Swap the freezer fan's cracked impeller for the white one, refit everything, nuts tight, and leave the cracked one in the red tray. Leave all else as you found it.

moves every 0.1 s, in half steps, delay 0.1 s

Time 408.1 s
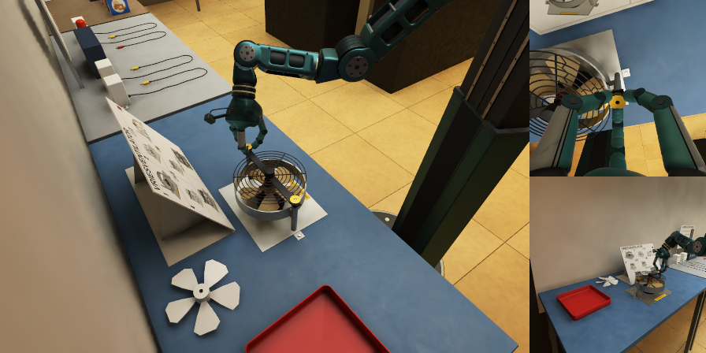C547 R480644421500600501509499600020t500482652i516509652m484509652e548588437

R499498498497428499500
R501498497500470500500
R500494500t500509496i489494494m511494494
R500492500500500500500t500507497i491495496m509495496
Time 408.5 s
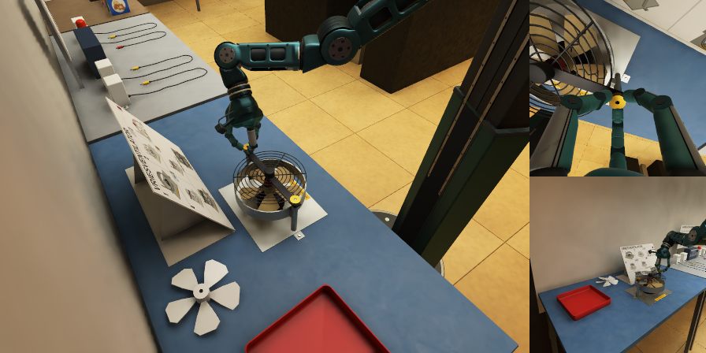C547 R480644421500600500458500591019t500482652i515509652m484509652e538578437

R500494500
hold
hold
hold
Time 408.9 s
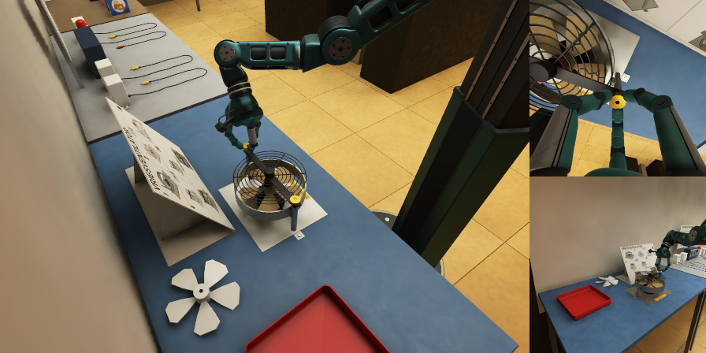C547 R480643421500600500457500591020t500482652i516509652m484509652e538578437

hold
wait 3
R500496500500504500500
R500490500500508500500
R500484500500514500500
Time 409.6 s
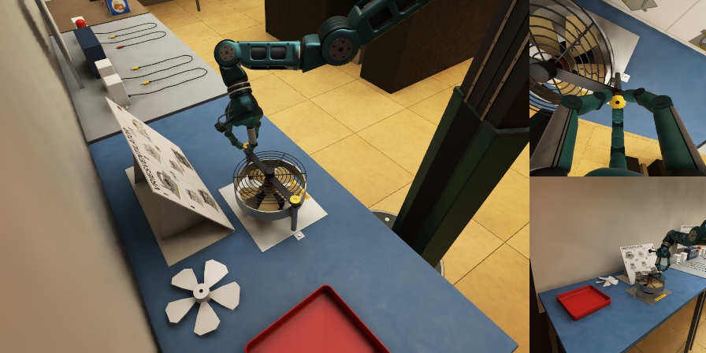C547 R480642421500600500459500591020t500482652i516509652m484509652e538578437

R501478502500518500500
R502474504500522500500
R502474510500526500500
R502482528500530500500
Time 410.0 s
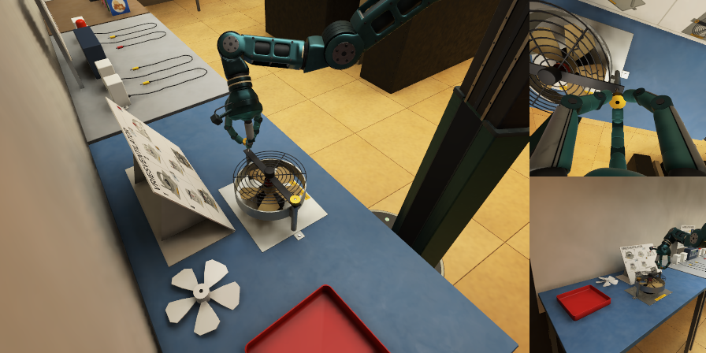C547 R480638421500600500472500596020t500482652i516509652m484509652e541581437

R500492548500534500500
R500500559500538500500
R500504559500538500500
R502516552500538500500
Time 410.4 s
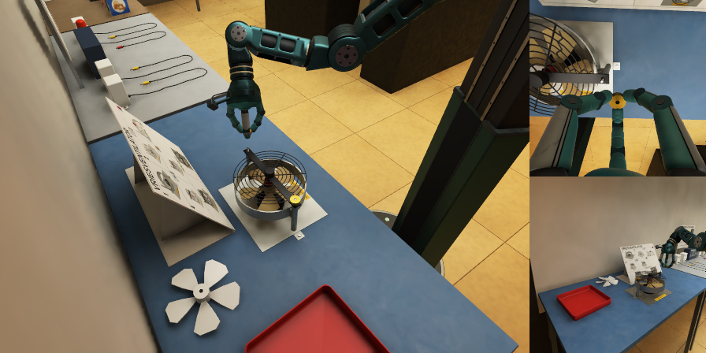C547 R480636431500600500497500600020t500482652i516509652m484509652e545585441

R500528544501538502500
R502542534501538502500
R501550526500536500500
R500558524500536500500
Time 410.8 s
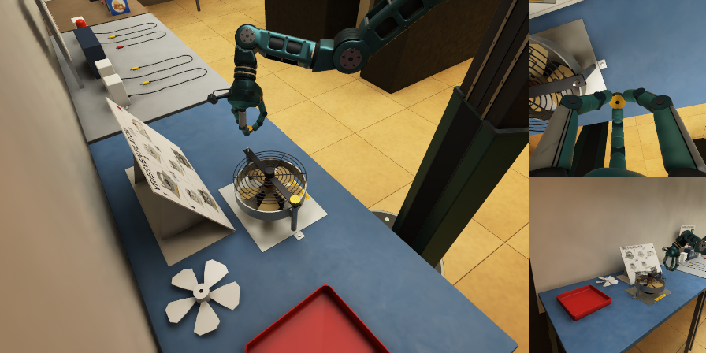C547 R481643439500600500524500597020t500482652i516509652m484509652e549588445

R500558524500538500500t500508497i490493495m509494496
R502558523501538502500t500509496i489492494m510493495
R500554524501536502500t500510495i488492493m512492493
R502552523501534502500t500511495i487491493m513492493
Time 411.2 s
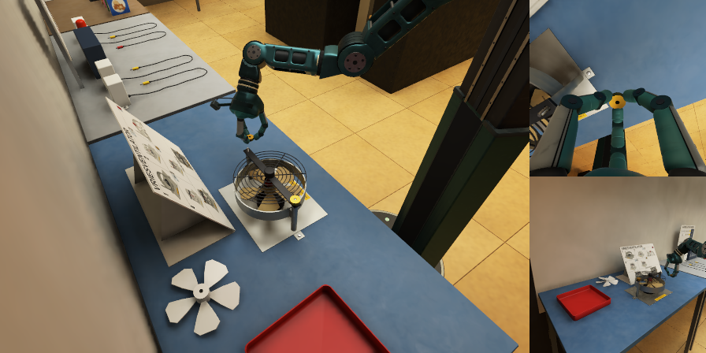C547 R480655444500600500549500587020t500482652i516509652m484509652e553591447

R501550522500534500500i487491493m513492493
R501546517500530500500i487491493m512492493
R500542515501524502500i487491493m512492493
R500542511501516502500
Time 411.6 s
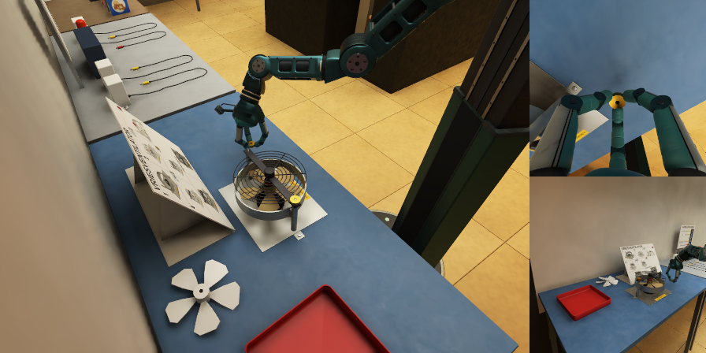C547 R481665448500600500567500574019t500482652i515509652m484509652e555593448

R501542506500510500500t500509496i489492494m511493495
R499534503t500511495i487491493m512492494
R498524501501502502500t500508497i490493495m509494496
R498514501t500503499i497498499m503498499
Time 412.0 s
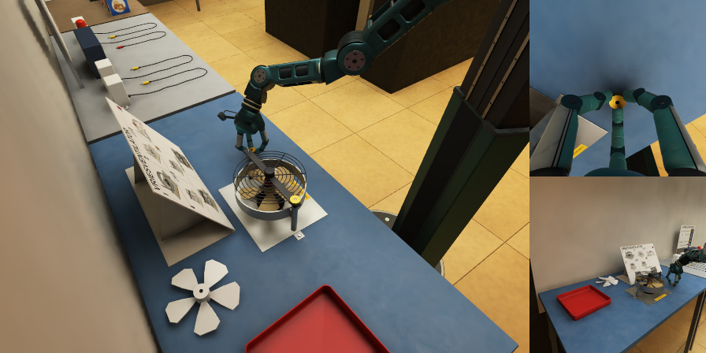C547 R481673450500600500572500570020t500482652i515509652m484509652e553591448

Rt500499500i501500500m500500499
Rt500499500i501501500m499501500
Rt500498500i502501500
Rt500498500i502501500m498501500
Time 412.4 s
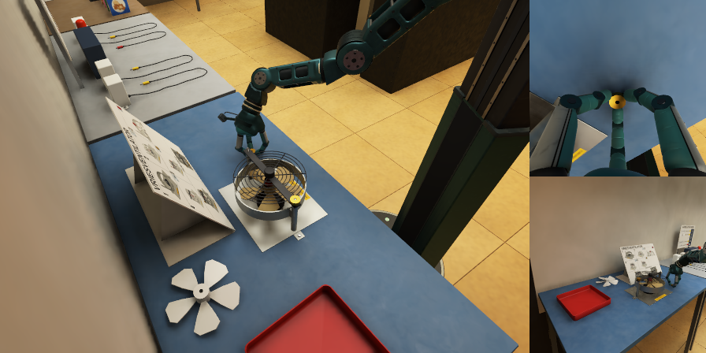C547 R480674450500600500572500569024t500480652i517510653m482510652e553591448

Rt500494500i506503500m495503500
Rt500493500i506504500m493504500
Rm495503500
hold
hold
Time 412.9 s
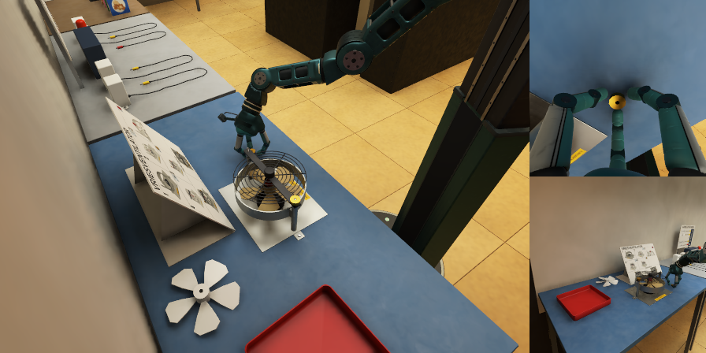C547 R480674450500600500572500569037t500473652i523513653m477513652e553591448

hold
R500486500
R500472500
R500458500
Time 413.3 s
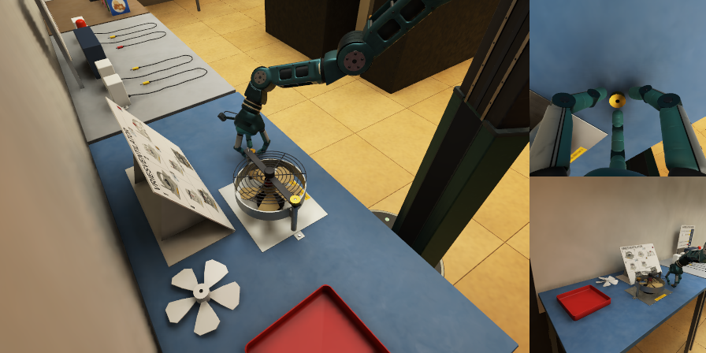C547 R480672450499600500572500570039t500472652i524514653m476514652e553591448

R504450498
R509438485499498503500
R516430473496496506500
R528422455492494512500
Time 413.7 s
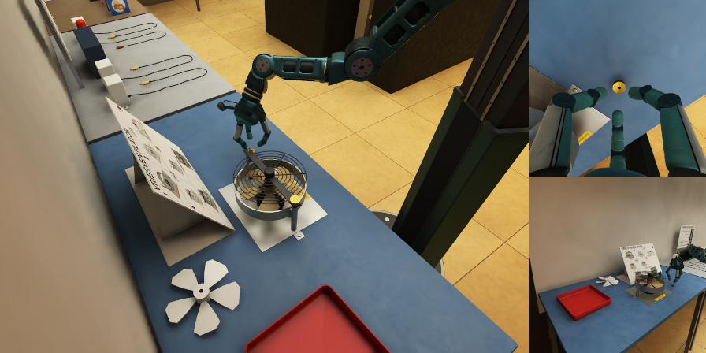C547 R481661448498600499571502570039t500472652i524514653m476514652e558595447

R536418440490492518500
R541416431491492519500
R539416432490492518500
R539416432489490518500
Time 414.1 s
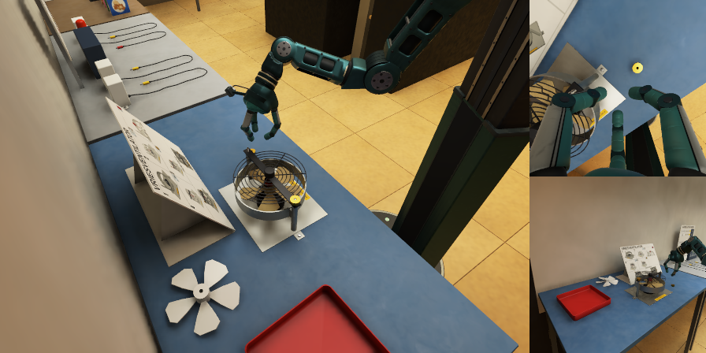C547 R488644436485599493567515573039t500472652i524514653m476514652e571602443

R537416432489490518500
R540420429489490518500
R543426426489490520500
R548448417489490520500
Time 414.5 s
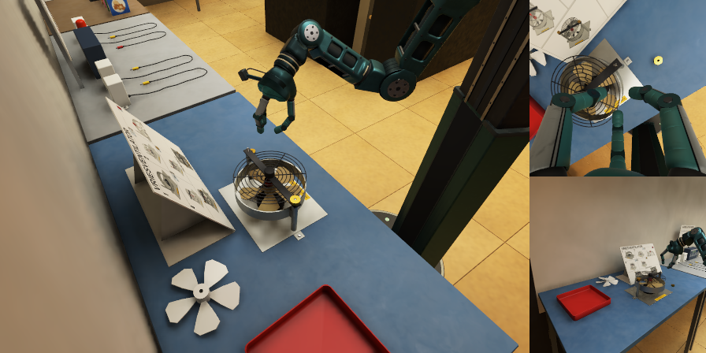C547 R496627422473595485559529576039t500472652i524514653m476514652e580606439

R552470406489490520500
R554492401487490519500
R555502398487492519500
R553508399489492520500
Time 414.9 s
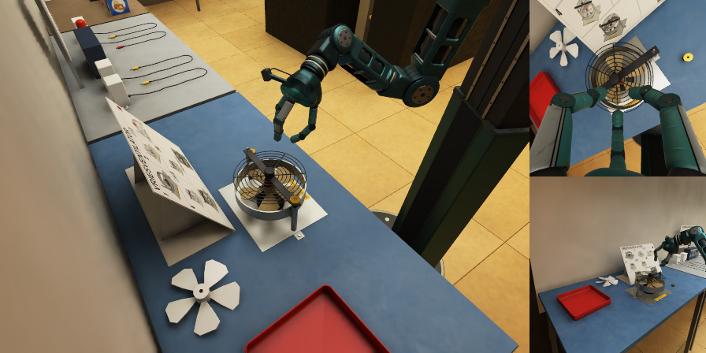C547 R507621402461589475548542577039t500472652i524514653m476514652e593609436

R554508401491492519500
R548510403493494514500
R538514410
R516520438502504490500
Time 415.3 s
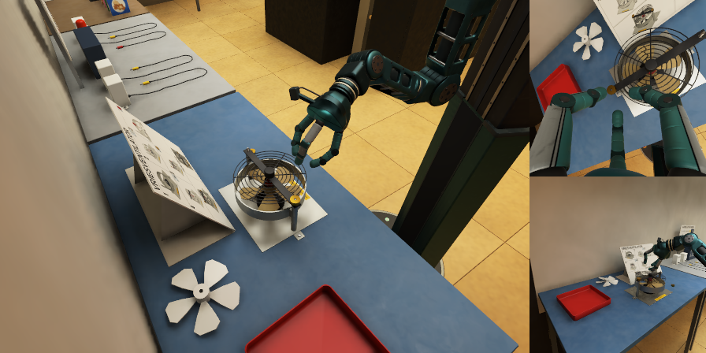C547 R517623382452582470540551576039t500472652i524514653m476514652e607610437

R492524468510510474500
R480524485514514467500
R479524488516514467500
R481526487516514467500
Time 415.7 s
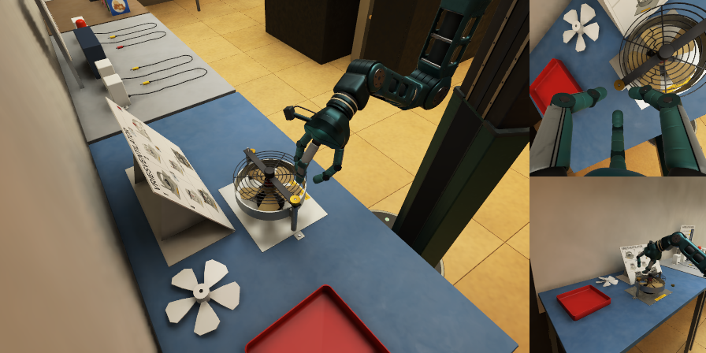C547 R517628375465591479553538576039t500472652i524514653m476514652e599609433

R481524487517514466500
R481524487516514468500
R482522489515514469500
R482524490513512475500
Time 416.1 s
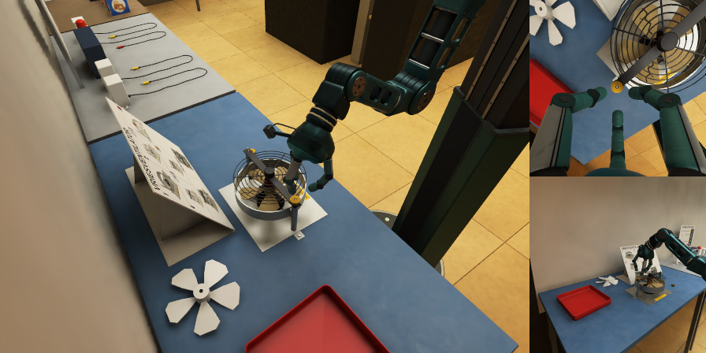C547 R513633373486599493567515573039t500472652i524514653m476514652e585606424

R485524491510510478500t500502500i499499500m501499500
R491534495507506486500t500504499i495497498m504498499
R497540499504504494500t500502500i498499500m501499500
R500538500t500505500i496498500m504498500
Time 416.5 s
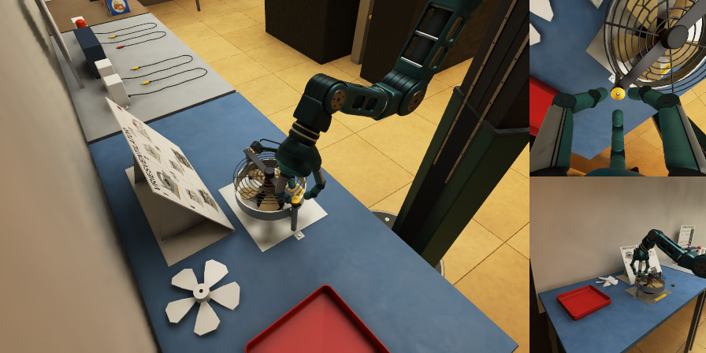C547 R511640372500600500572500569034t500475652i522512652m478513652e577603418

R500526500500500500500i497498501
R500514500t500504500i496498500m503498500
Rt500505500i495497500m504498500
Ri495497500m504498500
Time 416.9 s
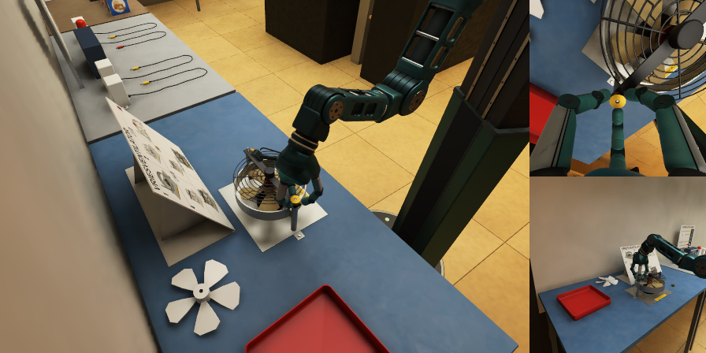C547 R511645372500600500573500569026t500479652i518511653m481511652e578603419

Rt500502500
Ri499499499m501500500
Rt500506498i493496496m506497497
R500500500500492500500t500512495i486492492m513492493
R500500500500456500500t500520489i476486484m523487485
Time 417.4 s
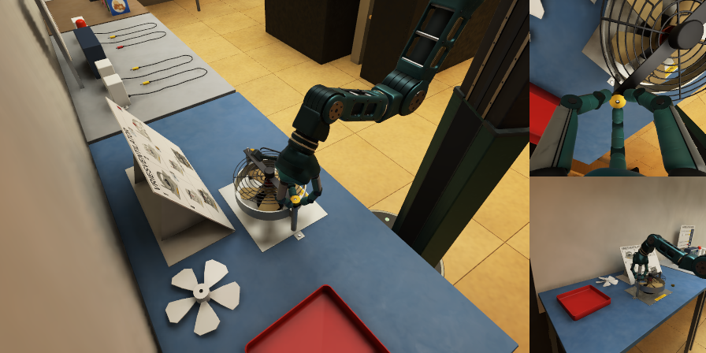C547 R511644372500600500573500569022t500481653i516509653m483510652e578603419

R500500500500414500500t500526484i469482476m530483478
R501500502500392500500i468482476
R501498502500386500500
R499498503499386498500t500524486m528484480
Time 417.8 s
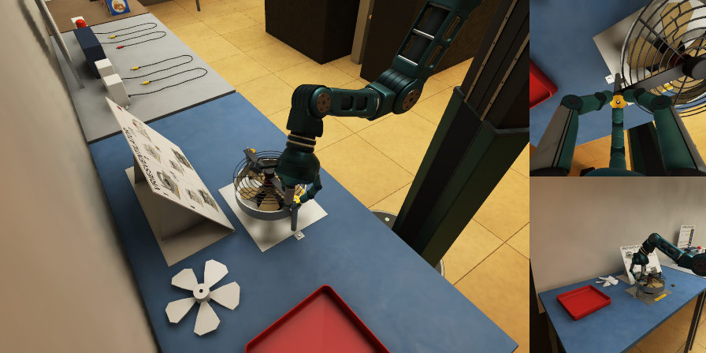C547 R511645372499600501531500595018t500483651i516509652m485509651e574602419

R498498501499386498500
R498498501499386498500
R498498501500392500500t500518490i475485484m522487486
R498498501501430497500t500506497i491495496m508495496
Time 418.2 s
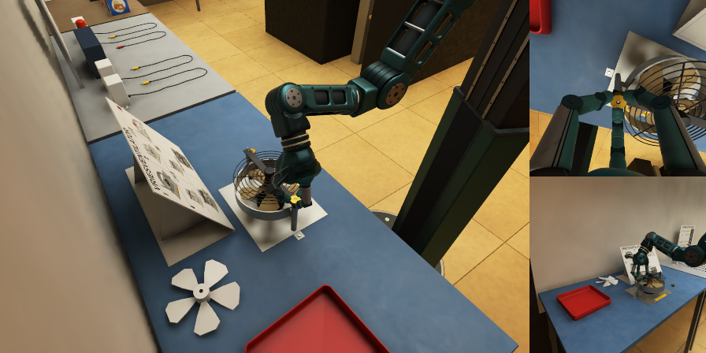C547 R511645372499600500452500588018t500483651i516509652m485509651e562595416

R497498499501478497500t500499500i501500500m499500500
R497498499502538499500t500499500
R500500500501586502500t500499500i502501500m499500500
R501500502500610500500t500499500i502501500m499500500
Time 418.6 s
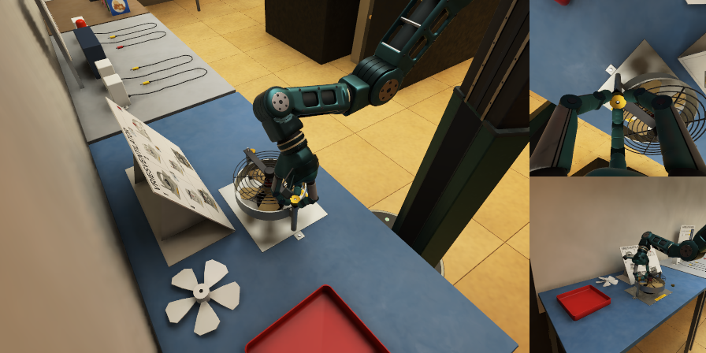C547 R511645372500600500436500576022t500481652i517510652m483510652e559593414

R501500502500614500500t500496500i505503500m497502500
R500500500500614500500t500495500i505503500m496502500
R502500499500612500500t500502500i498499500m501499501
R502500499501612502500
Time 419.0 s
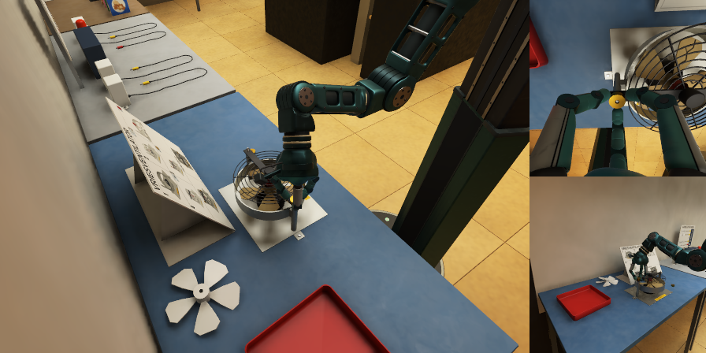C547 R511644372501600501510499600029t500477652i521512652m481511652e570600418

R502500499499606503500
R501500497499570503500i496497500m505497500
R500500500500528500500t500499500i496497500m505497500
R500500500500506500500t500504498i495497497m506497497
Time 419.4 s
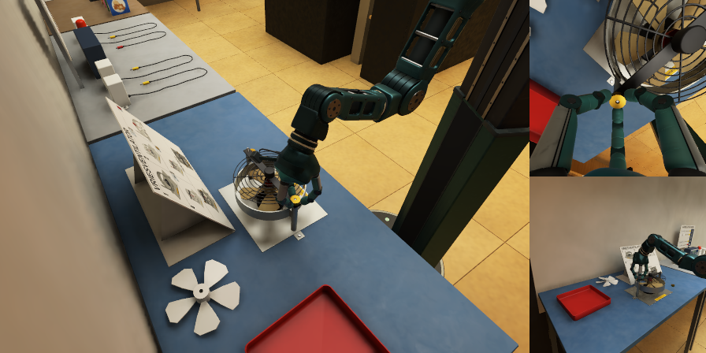C547 R511644372500600500571500571023t500480652i517510653m483510653e577603419

Rt500514493i482490489m517490489
Rt500519490i477487484m524486483
Rt500518491i478487486m523487485
R500498500500492500500i478487486m523487485
